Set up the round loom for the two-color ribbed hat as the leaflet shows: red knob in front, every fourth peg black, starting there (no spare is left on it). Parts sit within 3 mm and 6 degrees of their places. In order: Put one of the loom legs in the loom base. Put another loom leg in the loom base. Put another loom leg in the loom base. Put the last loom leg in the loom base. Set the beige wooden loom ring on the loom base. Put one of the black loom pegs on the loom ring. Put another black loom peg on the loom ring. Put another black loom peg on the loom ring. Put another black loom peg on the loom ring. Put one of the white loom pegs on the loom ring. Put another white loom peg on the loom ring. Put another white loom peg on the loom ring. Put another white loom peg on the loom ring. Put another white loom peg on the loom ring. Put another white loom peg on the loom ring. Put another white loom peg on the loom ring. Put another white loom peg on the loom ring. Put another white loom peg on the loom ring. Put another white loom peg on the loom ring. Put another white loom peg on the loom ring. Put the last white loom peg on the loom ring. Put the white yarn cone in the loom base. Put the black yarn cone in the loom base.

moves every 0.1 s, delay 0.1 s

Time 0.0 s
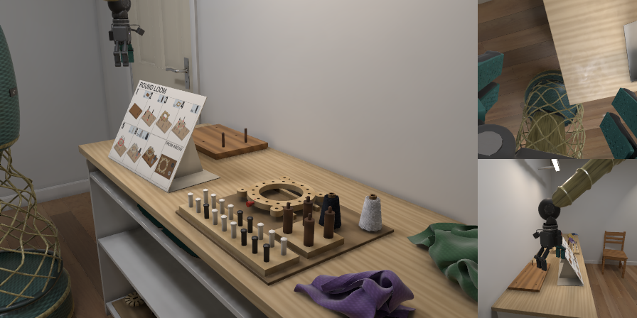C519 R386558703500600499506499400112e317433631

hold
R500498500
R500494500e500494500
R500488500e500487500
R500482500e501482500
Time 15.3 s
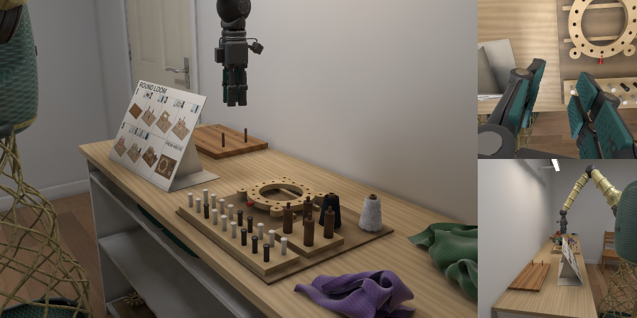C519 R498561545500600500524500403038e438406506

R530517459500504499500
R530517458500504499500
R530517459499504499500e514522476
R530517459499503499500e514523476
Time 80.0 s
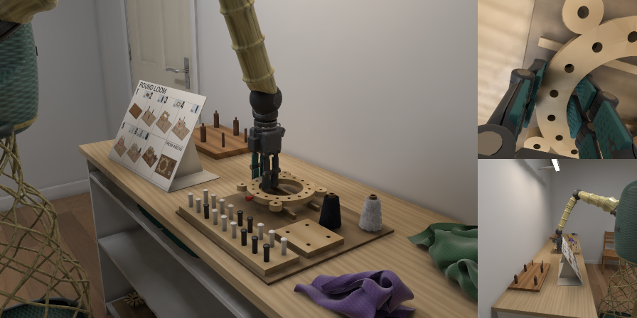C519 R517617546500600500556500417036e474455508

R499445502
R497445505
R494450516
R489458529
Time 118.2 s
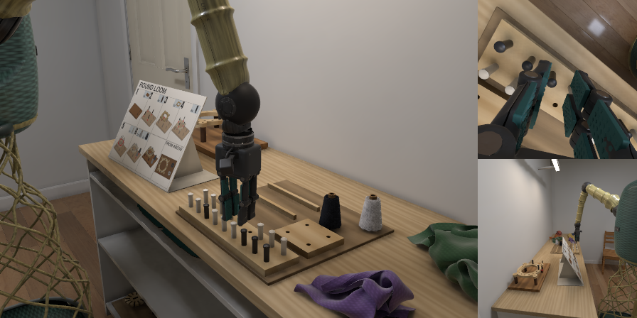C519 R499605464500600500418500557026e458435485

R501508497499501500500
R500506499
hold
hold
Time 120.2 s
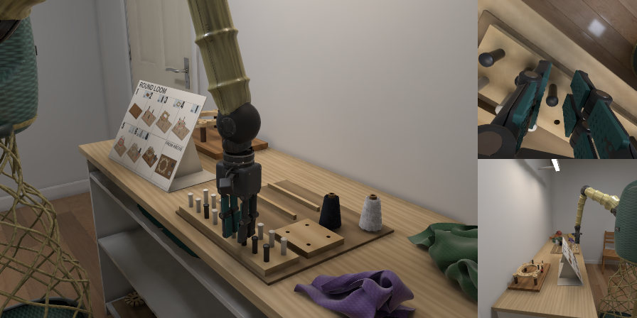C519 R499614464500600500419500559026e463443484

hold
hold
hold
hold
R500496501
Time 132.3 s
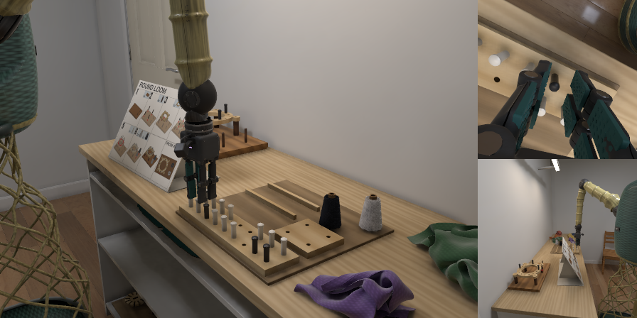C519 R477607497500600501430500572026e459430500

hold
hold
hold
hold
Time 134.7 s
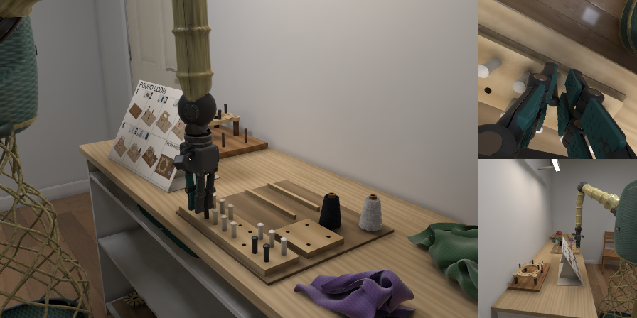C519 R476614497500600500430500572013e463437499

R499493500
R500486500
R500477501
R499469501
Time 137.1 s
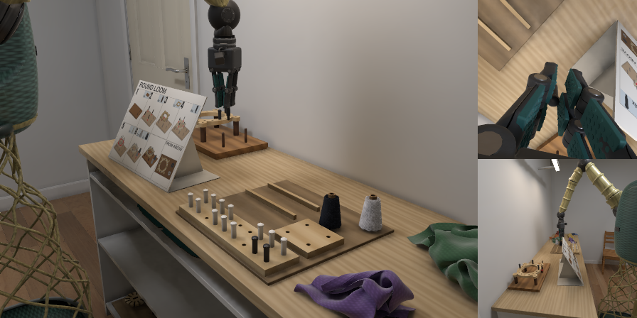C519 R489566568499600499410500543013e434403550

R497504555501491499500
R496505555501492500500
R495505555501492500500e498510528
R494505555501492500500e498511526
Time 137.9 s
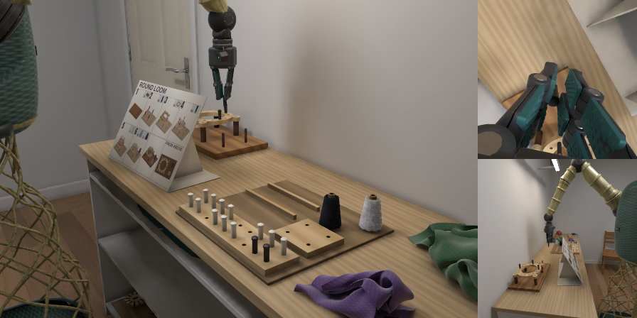C519 R486571617500600499402500519013e431412578

R491504554500492500500e494514528
R490505554500491500500
R488505554501492500500
R487505554501492500500
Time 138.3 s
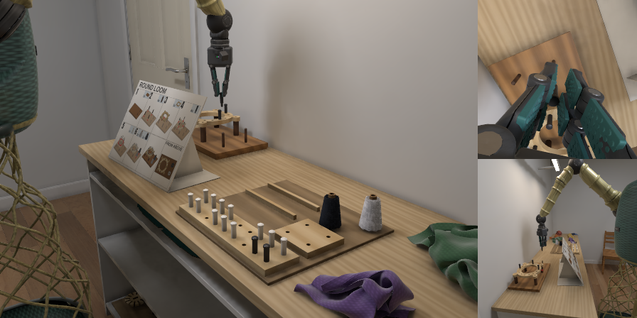C519 R482573641499600499400499506013e428419591

R485504553501492499500
R484505552501492499500e491516525
R482504552501492500500e492517523
R481504551501492500500e490518524
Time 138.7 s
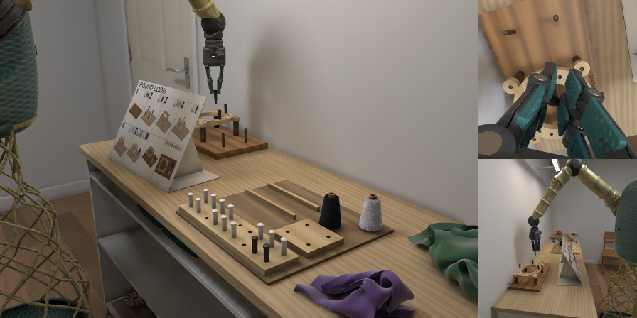C519 R476575664500600499400500494013e423426604

R478504550500492500500e487517524
R476505549500492500500e489518523
R474505549501493500500e496518517
R474506544501493500500e503519511
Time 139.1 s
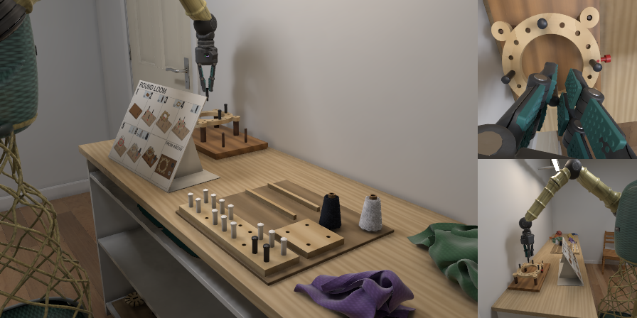C519 R466577686500600499402500482013e418434615

R482509532501495500500e507517507
R489511518501497500500e506514506
R495507508
hold
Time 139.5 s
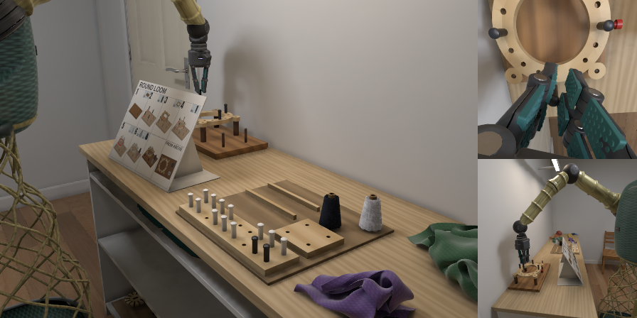C519 R459581699500600500403500476013e420441619

hold
hold
R500500500
hold
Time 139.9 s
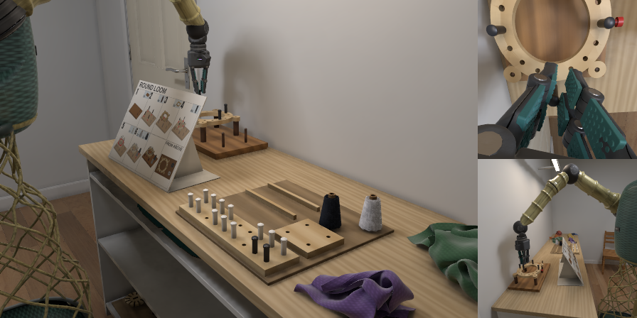C519 R459581699500600500403500476013e420442619

R500506500
R500516499
R500522498
R500522499
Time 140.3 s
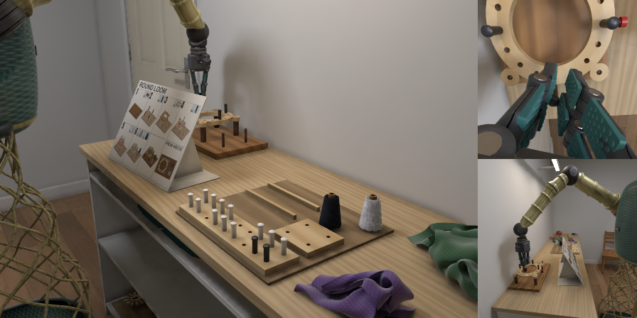C519 R459586699500600500403500476013e420444620

R500517500
R500512499
R500509499
R500508500
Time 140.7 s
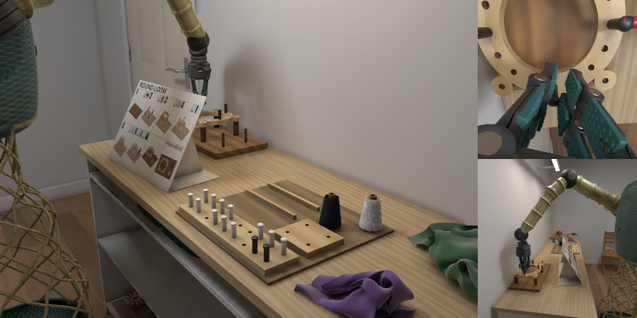C519 R459593698500600500403500476013e421449623

R500507500
hold
hold
R499501500500500500510
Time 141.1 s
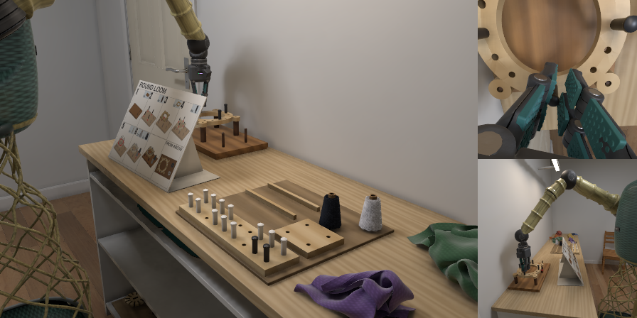C519 R459595698500600500403500476013e422451623

R499501500499500500507
hold
R500500500500500500500
R500498500
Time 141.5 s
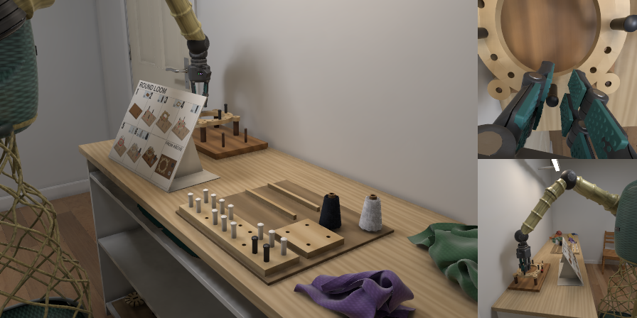C519 R459595699500600500403500476020e421451624

R500489500e502493495
R500478500
R500463500
R499451500
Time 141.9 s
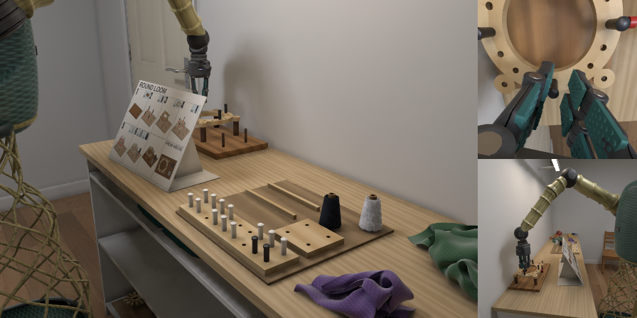C519 R459589699500600500403500476020e422448622

R499445500e492467483
R499445499e493469482
R501445499e492470482
R503445497
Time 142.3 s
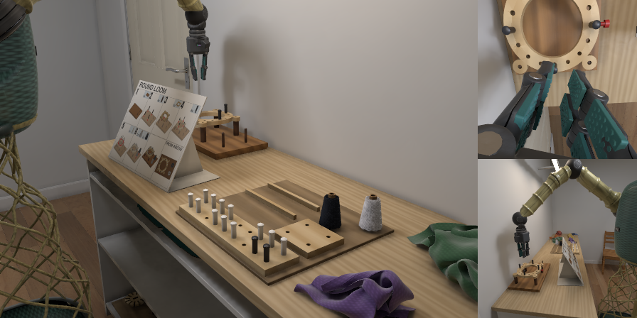C519 R459565698500600500403500476020e417434615

R508450489
R514458478500499500506
R522478465e512479470
R527497456500499501500
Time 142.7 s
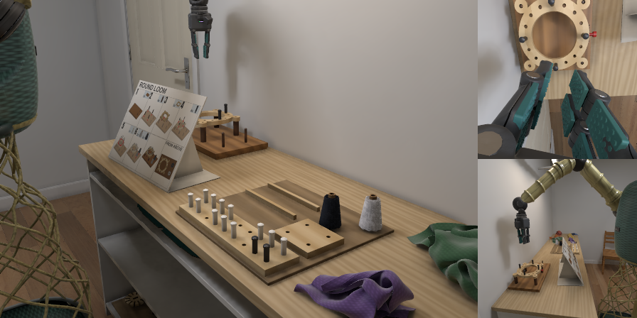C519 R463545691501600500403501475026e415421605

R527507452499499501500
R524509451499499500500
R520509451500499500500e517491471
R517509449500498500500e518491469
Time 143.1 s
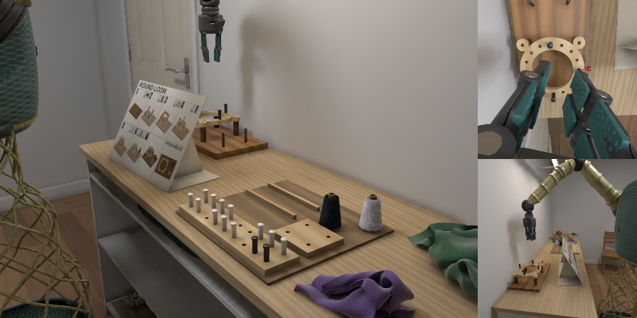C519 R474548670500600500404500473026e422415593

R517510447e515491470
R516510447499499500500e513492470
R513509448499499500500e512492470
R510509448499498500500e511492470
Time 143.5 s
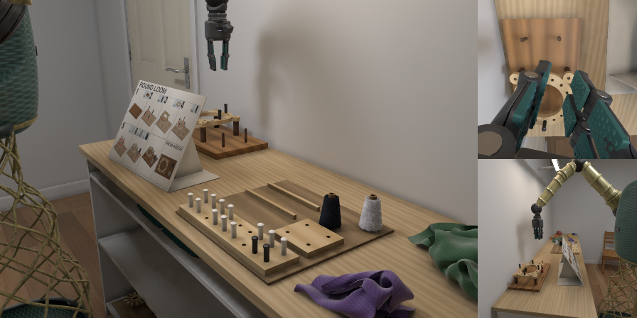C519 R481552647500600500404500471026e429411579

R509509446e510493470
R509510446500499500500e510493469
R508510446500499500500e509494470
R506510447499499500500e508495470
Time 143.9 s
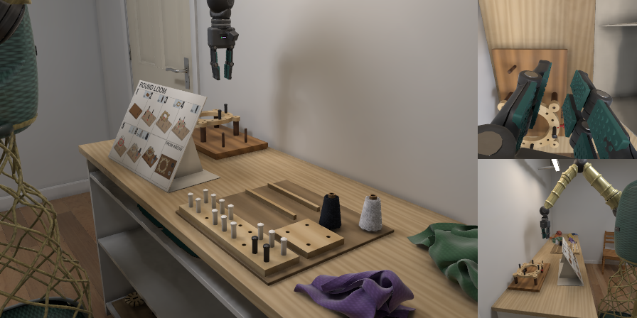C519 R485556623500600501405500469026e434408565

R505509447499498500500e508496469
R505509446e507496469
R504510446499499500500e507497469
R504510447499499500500
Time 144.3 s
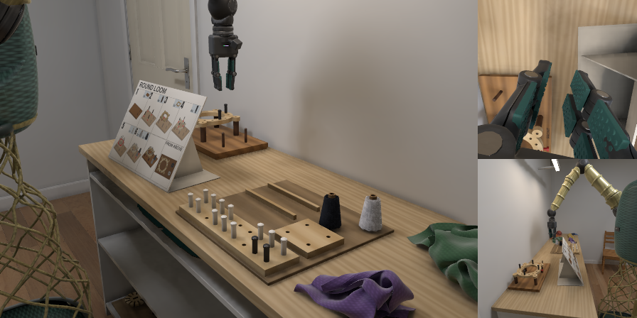C519 R487561599500600500406500467026e438406550

R504510447499499500500
R503510446500498500500
R502509446e504500466
R501509445499499500500e503501467
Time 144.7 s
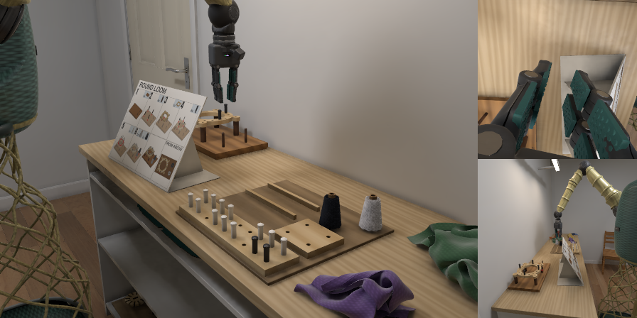C519 R489565576499600501406500465026e440406535

R500509446e502501468
R498510447499498500500e502501468
R496510447e500501469
R494509446499499499500e498501469
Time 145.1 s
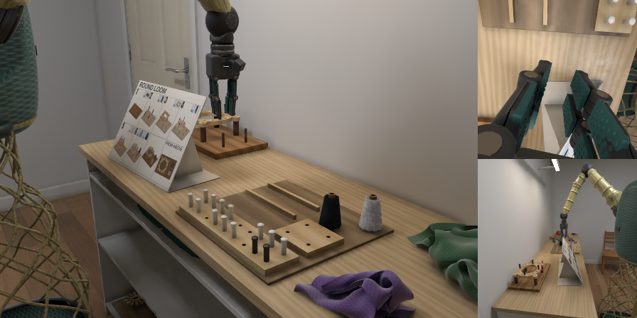C519 R488570552499600501407500463026e442407519

R491509446499499499500
R490509447499498500500
R487509448
R485510450499499500500
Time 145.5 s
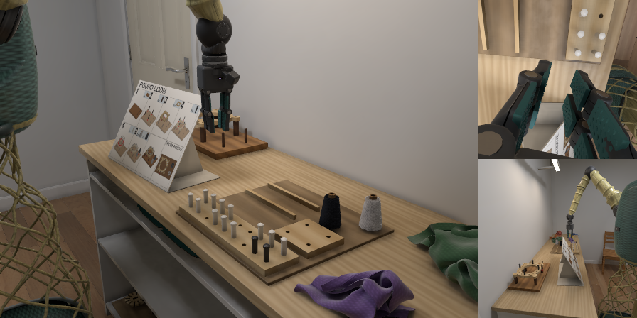C519 R484574528500600500408500461026e440407504

R483517453e500506476
R483526458499499500500e509513483
R487538468
R492547480
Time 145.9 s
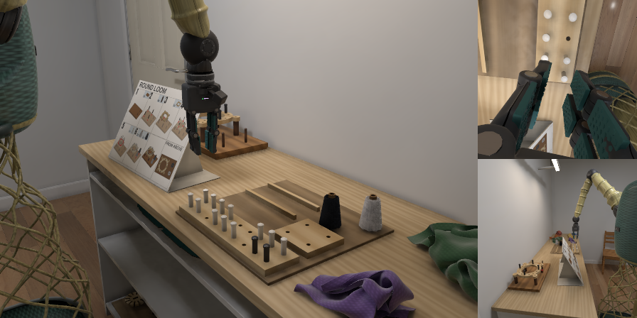C519 R477583508500600501409500460026e441411493

R497549491
R498546496
R499534498
R498521500
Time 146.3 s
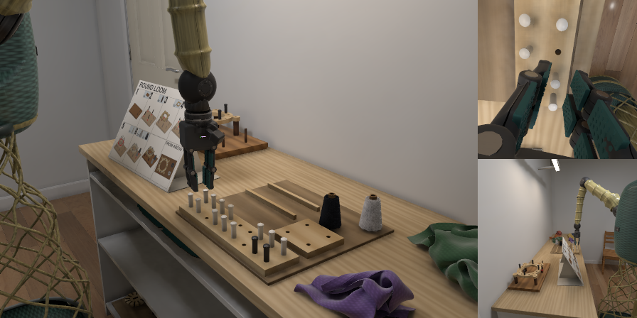C519 R475604504499600500409499460026e456426499

R499509501
hold
hold
hold
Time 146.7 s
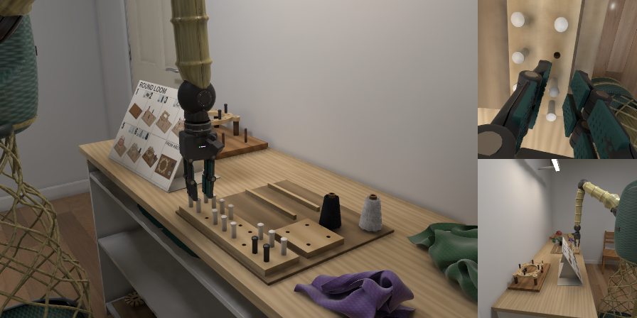C519 R475608504499600500409499459026e461431502

R500505500
R499511500
R499513500
R499510500
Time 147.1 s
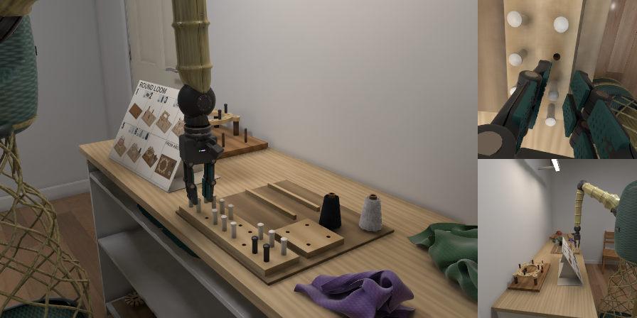C519 R475611504499600500409499459026e462434503

R499505501
R499501501
hold
R499500500500500500481
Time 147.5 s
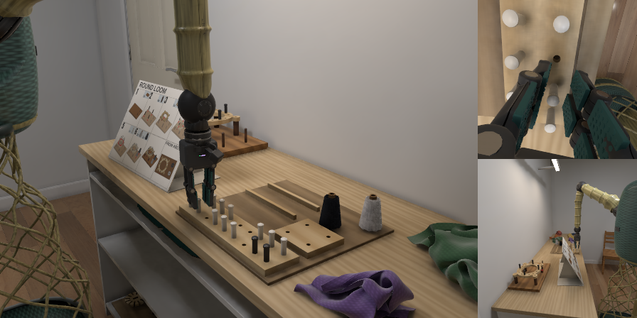C519 R475614504500600500409499459026e464436504

hold
hold
hold
hold
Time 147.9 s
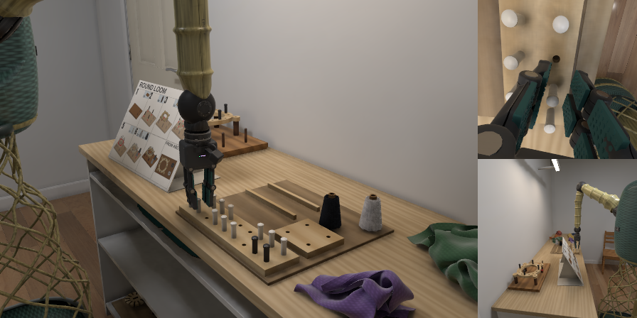C519 R475614504499600500409499459025e464437504

hold
R500498501
R500493501
R500486501
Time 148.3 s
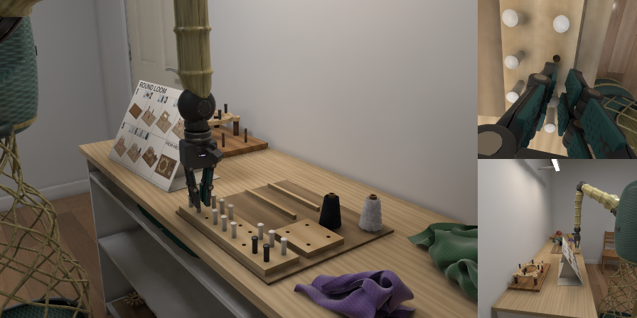C519 R475613504499600500409499459013e464436504

R500478502
R502471504
R508465513e477471489
R514463524500499500500
